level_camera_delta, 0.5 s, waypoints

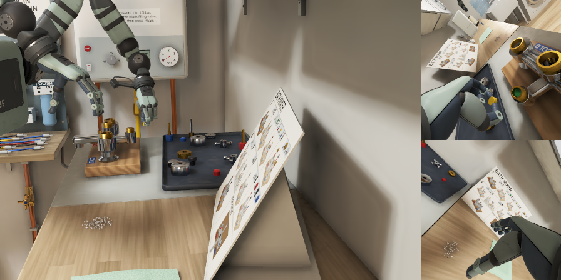R -274 184 939, 0 100 0, 99 0 -14, 81, tips 13 -10 103, 18 89 104, 3 90 105, -11 90 102. L -200 328 1395, 1 100 1, -35 0 94, 5, tips 14 -26 90, 15 -50 91, 5 -37 55, -8 -35 49. Base. Camera 433, -1 26 97, 100 2 0

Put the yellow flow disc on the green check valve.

R501500500500500500500 L453498499500509501495t500496499i500503499m500500500r500500500 B500500500
